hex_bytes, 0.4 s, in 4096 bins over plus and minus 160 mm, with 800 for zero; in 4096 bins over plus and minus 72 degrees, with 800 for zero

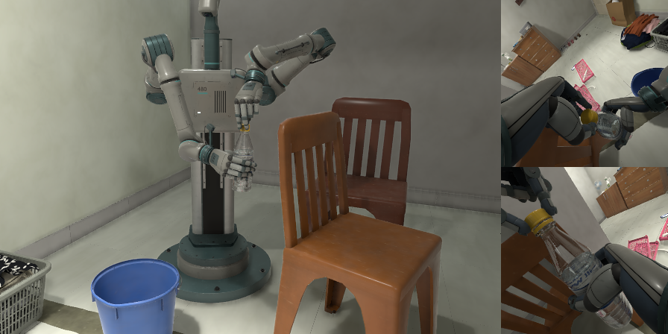R 8 322 1231, 96 25 12, 13 -1 -99, 41, tips 16 9 123, 21 69 123, 4 61 123, -12 66 119, -28 70 108. L -19 193 1224, 1 100 2, 33 -2 94, 22, tips 15 -20 121, 23 -57 122, 1 -56 122, -8 -29 64, -17 -31 57. Camera 960, 0 26 97, 100 -2 0

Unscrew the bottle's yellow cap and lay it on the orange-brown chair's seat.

7FF8098008027FF7F9BFF8008008007F57EB7F67FF7F27FA8007F27FD7FF82F803800800800800800800EAD80080080080080D802804800801800800800800800800
